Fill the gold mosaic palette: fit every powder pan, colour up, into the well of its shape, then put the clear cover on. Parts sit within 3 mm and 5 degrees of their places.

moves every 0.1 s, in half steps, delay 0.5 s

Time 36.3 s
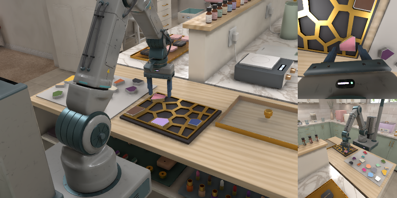C528 R506647524500600499407500536068e482531461

R500500500500500500460
R500500500500500500460
R500500500500500500490
R500492500500500500490
R500476500500500500490
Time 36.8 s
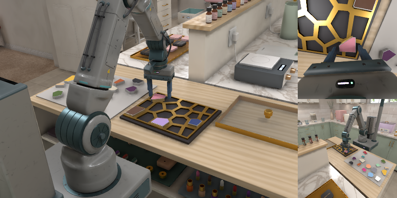C528 R506648524500600499407500536068e482532462

R510474499500502500500
R529486497500508500500
R547500497500512500500
R554506496500514500500
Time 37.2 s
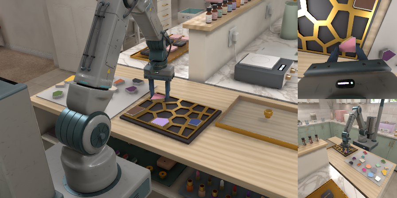C528 R506648524500600499407500536053e482532462

R547504497500512500500
R529502497500508500500
R513500500
R503500500
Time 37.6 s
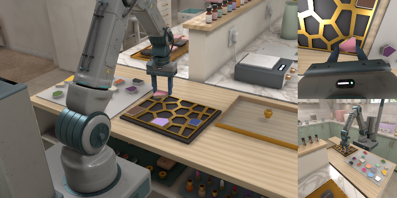C528 R510644523500600499408500540053e482531460

hold
hold
hold
R499508498
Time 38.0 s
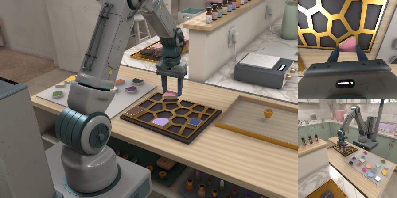C528 R518645523500600499412500547053e486533461

R500514497500502500500
R500516497
R500514500
R500512500
R500510500
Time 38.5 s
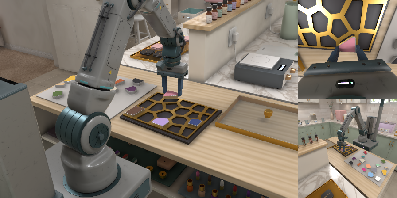C528 R519645523500600499412500547053e486533461

R500506500
hold
hold
R500502500500500500510
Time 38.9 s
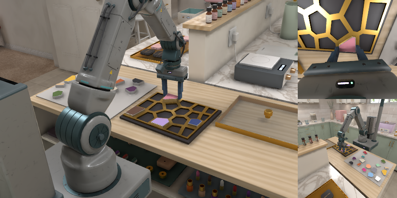C528 R519649522500600499412500547053e487534462

R500502500500500500504
R500492500
R500476500
R493468504
R476472512
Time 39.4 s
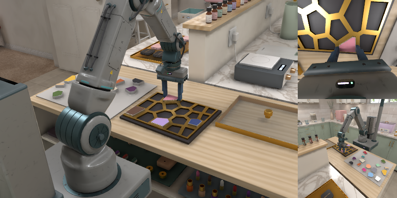C528 R519650522500600499412500547053e487534463

R453480525
R427488538502500499500
R410492548502498499500
R398496553
